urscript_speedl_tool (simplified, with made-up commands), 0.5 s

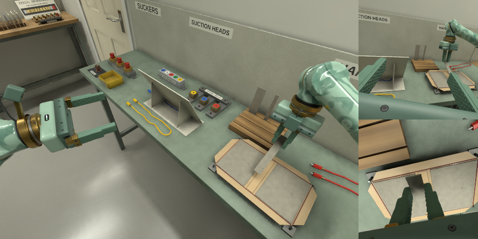R 314 430 330, -11 99 -11, 70 0 -72, 21. L -175 273 300, 88 5 47, 47 7 -88, 102. Base. Camera 541, 0 71 71, 100 0 0

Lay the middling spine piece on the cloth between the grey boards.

right: speedl(in_tool([-0.048, 0.018, 0.095, -0.01, -0.51, -0.01]), a=5)
right: rq_move(255)
left: speedl(in_tool([0.000, 0.000, 0.000, 0.00, 0.00, 0.00]), a=5)
left: rq_move(19)
set_base([0.000, 0.000, 0.000])
